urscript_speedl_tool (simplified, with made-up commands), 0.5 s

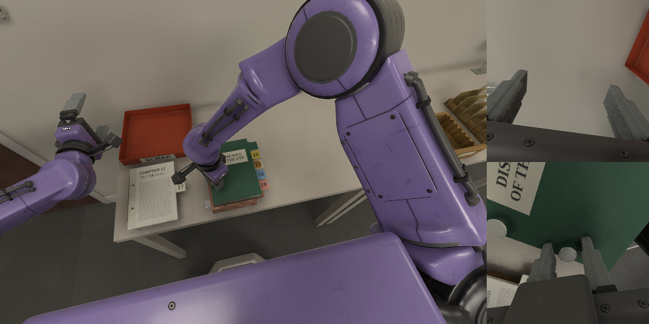R -90 607 277, 0 100 0, 74 0 -68, 34. L -396 423 383, -21 15 97, 3 99 -14, 94. Base. Head -12 60. Camera 685, 0 87 50, 100 0 0

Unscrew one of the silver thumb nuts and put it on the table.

right: speedl(in_tool([0.000, 0.000, 0.000, 0.00, -0.01, -0.65]), a=5)
right: rq_move(255)
left: speedl(in_tool([0.000, 0.000, 0.000, 0.00, 0.00, 0.00]), a=5)
left: rq_move(0)
set_base([0.000, 0.000, 0.000])
set_head([0.00, 0.00])
